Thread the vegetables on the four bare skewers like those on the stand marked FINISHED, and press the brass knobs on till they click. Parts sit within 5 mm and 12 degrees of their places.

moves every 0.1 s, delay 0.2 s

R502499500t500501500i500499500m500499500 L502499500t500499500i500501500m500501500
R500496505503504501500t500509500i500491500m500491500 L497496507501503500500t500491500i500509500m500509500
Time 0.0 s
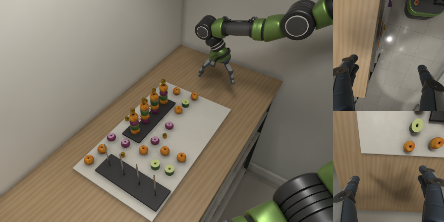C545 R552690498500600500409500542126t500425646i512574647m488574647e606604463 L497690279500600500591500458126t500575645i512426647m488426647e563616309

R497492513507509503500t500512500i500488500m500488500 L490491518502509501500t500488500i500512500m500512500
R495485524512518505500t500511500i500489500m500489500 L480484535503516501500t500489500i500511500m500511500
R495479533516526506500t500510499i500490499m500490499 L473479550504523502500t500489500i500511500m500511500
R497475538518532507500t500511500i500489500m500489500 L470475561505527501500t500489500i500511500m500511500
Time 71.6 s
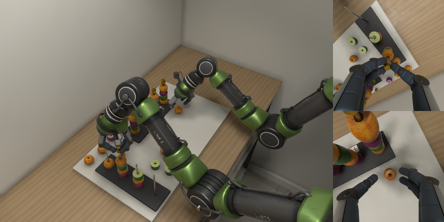C545 R509704470481594528582500557046t500468645i512531647m488531647e597691419 L457676388500600500403500475007t500513645i512488646m488488646e528668344

hold
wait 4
R501506499 L502503499500499500500
R501513499 L502507499
R501522499500501500500 L502512499
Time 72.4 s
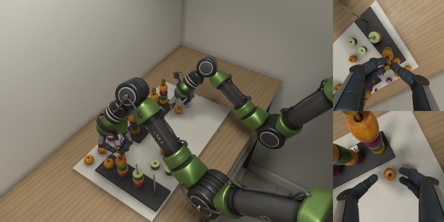C545 R509704470481594528582500557046t500468645i512531647m488531647e597691419 L457676388500600500403500475007t500513645i512488646m488488646e528668344

R501525499t500504500i500495500m500496500 L502514499t500494498i500504499m500506498
R501521499t500505500i500494500m500495500 L501511499t500498499i500501499m500502499
R501513499m500495500 L501507499t500501500i500499500m500499500
Rt500505500i500494500m500495500 L501504499t500502500i500498500m500498500
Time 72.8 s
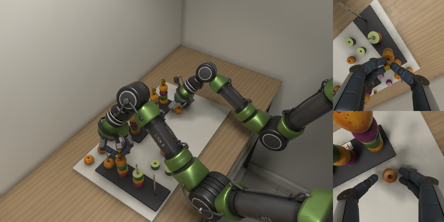C545 R509712470481594528582500557043t500469645i512529647m488530647e599692418 L458681388500600500403500474008t500513645i512488646m488488646e529670343

Rt500505500i500494500m500495500 Lt500503500i500497500m500497500
R500500499t500505500i500494500m500495500 L501503499t500504500i500496500m500496500
Rt500500501i500497500m500495500 L501505499t500512500i500487500m500487500
Rt500502499i500498499m500499499 L502514499t500518500i500481500m500481500
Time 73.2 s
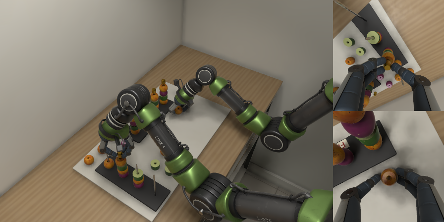C545 R509714470481594528582500557031t500475645i512523647m488524647e600693417 L458682388500600500403500474013t500516645i512486646m488485647e530671343

R501499499t500506498i500496498m500497499 L502524500
R501494499t500510497i500493498m500495498 L502536500i500490500
R500486496m500494498 L502543500t500504500
R498475486i500492498m500493498 L501541499
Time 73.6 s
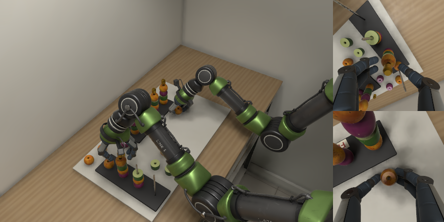C545 R509714470481594528582500557030t500475645i512522647m488523647e600693417 L458688388500600500403500474047t500533645i512469646m488468647e531672342

R496467471 L501533499
R493462457 L501524498
R492460447 L502519498
R491460442 L502515499
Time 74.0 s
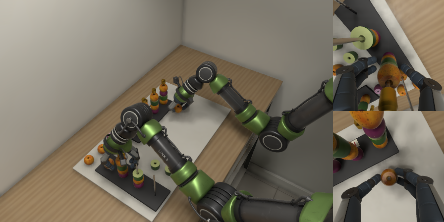C545 R509706464481594528582500557029t500476645i512522647m488523646e598693417 L458701389500600500403500474051t500535645i512467646m488466647e534676339

R491460440 L501513499
R490461440 L502516499
R489461441 L502517499
R489461441 L503517499
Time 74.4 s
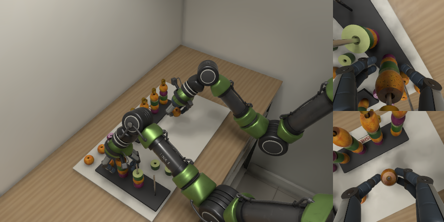C545 R506692445481594528582500557029t500476645i512522647m488523646e595692412 L458705388500600501403500474051t500535645i512467646m488466647e536678338

R489462443
R490468451
R492475462
R496485477
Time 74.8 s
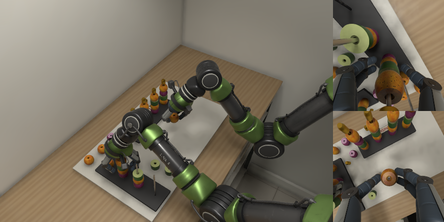C545 R503679425481594528582500557029t500476645i512522647m488523646e587690407 L458705389499600501403500474051t500535645i512467646m488466647e535678338

R498493490
hold
hold
hold
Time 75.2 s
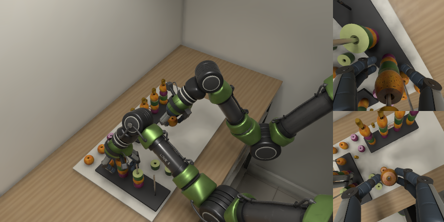C545 R502674417481594528582500557029t500476645i512522647m488523646e582687404 L458705389499600501403500474051t500535645i512467646m488466647e535678338

L503517498
hold
R498500501
R498500502
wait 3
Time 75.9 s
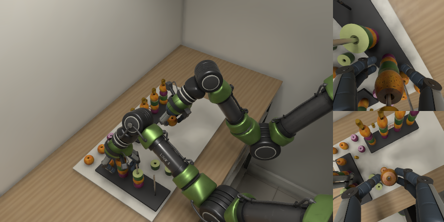C545 R501674417481594528582500557029t500476645i512522647m488523646e581687404 L458705389499600501403499474051t500535645i512467646m488466647e535678338

L503505498
L503491498
L503472499
R500499497 L502454498
R499498487 L500441491502500501500
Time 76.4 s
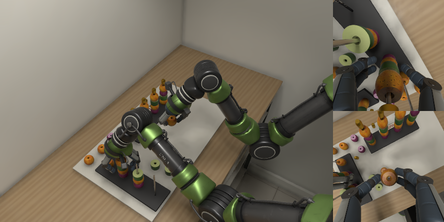C545 R501674418481594528582500557029t500476645i512522647m488523646e581687404 L458704388501600500403501474051t500535645i512467646m488466647e535678338

R495498474 L498441481504500502500
R489498459 L493450466508500502500t500496500i500502500m500503500
R485498449 L489462453510500502500t500498500
R483498443 L485475443513500503500t500497500
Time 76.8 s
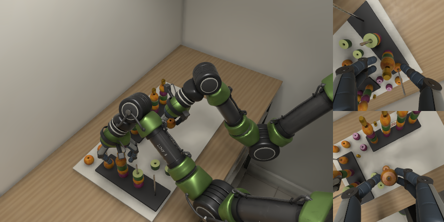C545 R500674413481594528582500557029t500476645i512522647m488523646e581687402 L458685385499600503403500474051t500535645i512467646m488466647e532674340

R482497441 L484484438514500503500t500500501i500500501m500501500
R482497441 L485489436515500504500i500501500
R483498442 L486491438514500504500
R483498442 L488493447512500503500
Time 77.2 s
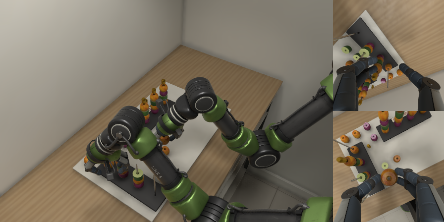C545 R494673393481594528582499557029t500476645i512522647m488523646e577685394 L453676366495598518403500474047t500532646i512468647m488468647e529678330

R484499445 L491494459509500502500t500500499
R488505457 L495496476506500501500
R493511472
R498510487
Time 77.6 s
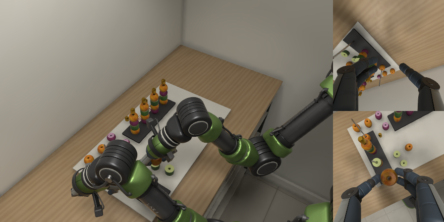C545 R488673373481594528582499557029t500476645i512522647m488523646e573681385 L449674349492594532403500474047t500533646i512469646m488468647e529682316

R500506496
R501501500
hold
hold
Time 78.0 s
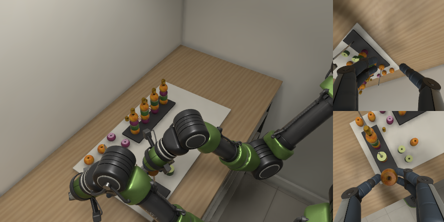C545 R486676368481594528582500557029t500476645i512522647m488523646e573681381 L449674348492594533403501474047t500533645i512469646m488468647e529682314

hold
hold
R503499501
R504499501 L501499502
hold
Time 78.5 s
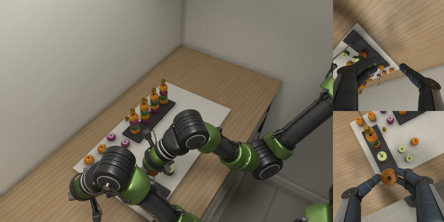C545 R486676368481594528582500557029t500476645i512522647m488523646e573681381 L449674347492594533403501474047t500533645i512469646m488468647e529682314

hold
hold
R501503501
R502508501
R502520501
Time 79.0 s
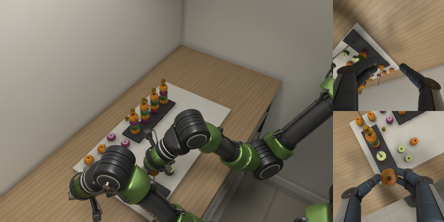C545 R487676368481594528582500557029t500476645i512522647m488523646e574681381 L448674348492594533403501474047t500533645i512469646m488468647e528682315

R502532501
R501545500
R501553500
R502557500
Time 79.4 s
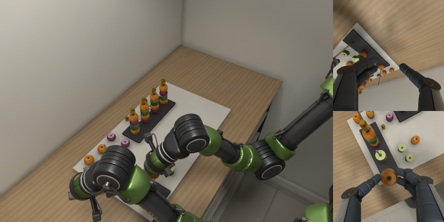C545 R487682368481594528582500557029t500476645i512522647m488523646e577683382 L448674348492594533403501474047t500533645i512469646m488468647e528682315

R502557501
R502548501500499501500
R502536501t500506498i500494498m500495499
R501522500t500502500i500498500m500498500
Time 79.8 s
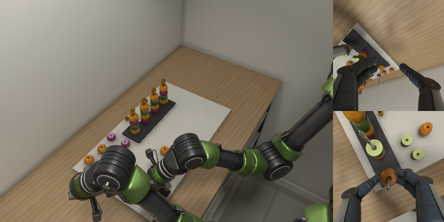C545 R487698368481594528582499557029t500476645i512522647m488523646e585688385 L448674348492594533403501474047t500533645i512469646m488468647e528682315

R501511500t500499500i500501500m500501500
R501501500t500498500i500502500m500502500
R502493501t500497500i500504500m500504500
R502479501t500496500i500504500m500505500
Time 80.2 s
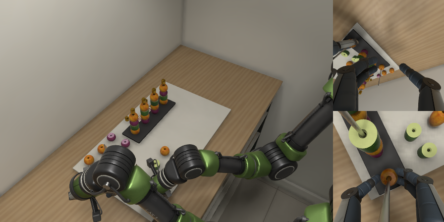C545 R487710368480594528582500557030t500475645i512522647m488523647e589691386 L448674348492594533403501474047t500533645i512469646m488468647e528682315

R501465501t500495500i500508500m500506500
R502450502
R503441505t500497500
R506436510
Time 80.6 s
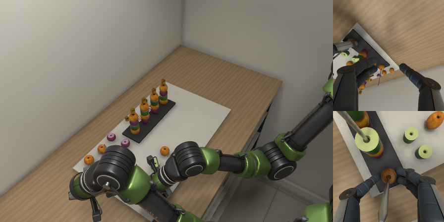C545 R487705368480594528582500557039t500471645i512527647m488528647e588690386 L448674348492594533403501474047t500533645i512469646m488468647e528682315

R509439516i500500499 L502499501
R516458528
R522483539i500499500
R525513544
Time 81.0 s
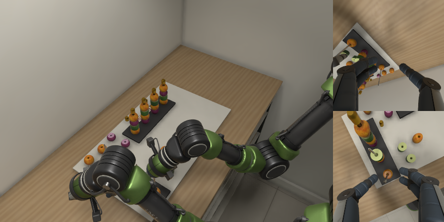C545 R488685371480594528582501557045t500468645i512531647m488531647e580686384 L448674348492594533403501474047t500533645i512469646m488468647e528682315

R524533543
R521547538
R517552532
R512548521
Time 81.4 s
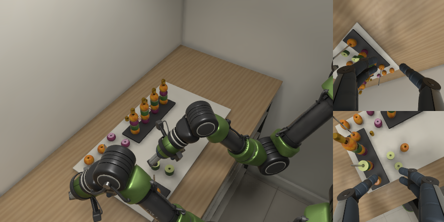C545 R494683383480594528582501557045t500468645i512531647m488531647e585689391 L449674348492594533403501474047t500533645i512469646m488468647e529682315

R507539510
R503524503
hold
hold
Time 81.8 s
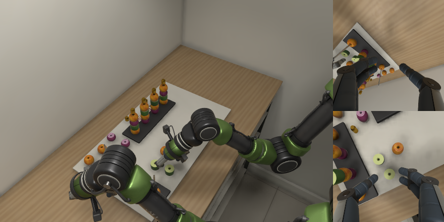C545 R500701394480594528582500557045t500468645i512530647m488531647e598694395 L449674348492594533403501474047t500533645i512469646m488468647e529682315

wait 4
R501499499
hold
hold
hold
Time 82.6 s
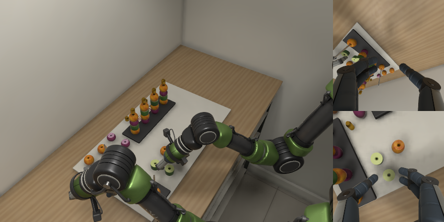C545 R500704393480594528582500557045t500468645i512530647m488531647e600695395 L449674348492594533403501474047t500533645i512469646m488468647e529682315

R501507500
R501514500t500504500i500495500m500496500
R501523500t500505500m500495500
R501525500t500505500i500495500m500495500
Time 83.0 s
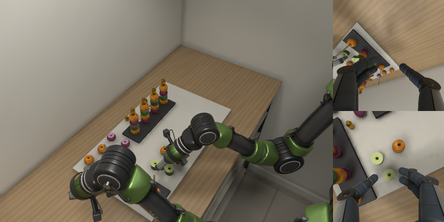C545 R499705393480594528582500557045t500468645i512530647m488531647e600695395 L449674348492594533403501474047t500533645i512469646m488468647e529682315

R501521500t500505500i500495500m500495500
R502514500t500505500i500495500m500495500
R501506500t500505500i500495500m500495500
Rt500505500i500495500m500495500
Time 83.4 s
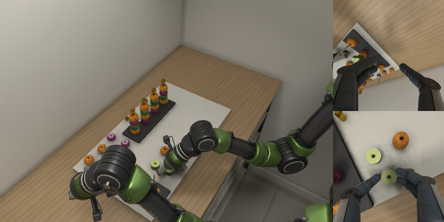C545 R499713393480594528582500557033t500474645i512524647m488525647e603696396 L449674348492594533403501474047t500533645i512469646m488468647e529682315

Rt500501500i500499500m500499500
Rt500504499i500497499m500497499
Rt500507497i500494498m500495498
R501499500t500509497i500493498m500494498
R501494500i500493498
R501486499i500492498m500493499
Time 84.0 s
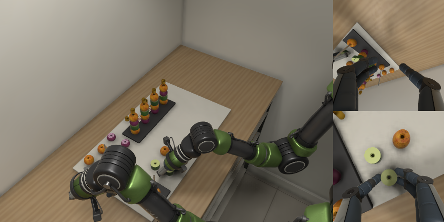C545 R499714393480594528582500557027t500477645i512521647m488522646e604696396 L449674348492594533403501474047t500533645i512469646m488468647e529682315

R498472494
R495459488m500493498
R490448480
R487443473
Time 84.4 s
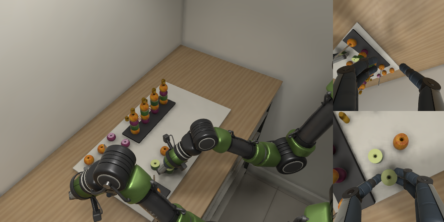C545 R499708392480594528582500557026t500478645i512521647m488521647e602696395 L449674348492594533403501474047t500533645i512469646m488468647e529682315

R484441467
R483442464
R481444462
R481450461
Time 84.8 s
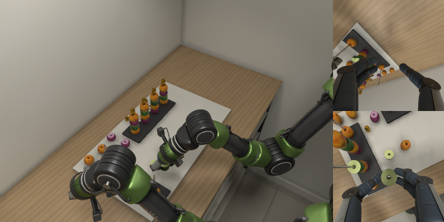C545 R494689383480594528582500557026t500478645i512521647m488521646e589691391 L449674348492594533403501474047t500533645i512469646m488468647e529682315

R485469467
R490489477
R496501488
R499502496
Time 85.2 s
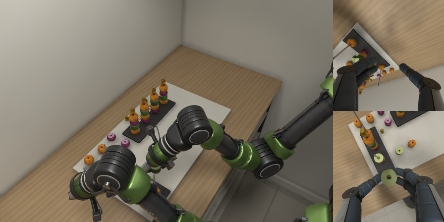C545 R488675370480594528582500557026t500478645i512521647m488521646e574682383 L448674348492594533403501474047t500533645i512469646m488468647e529682315

hold
hold
hold
R501504501
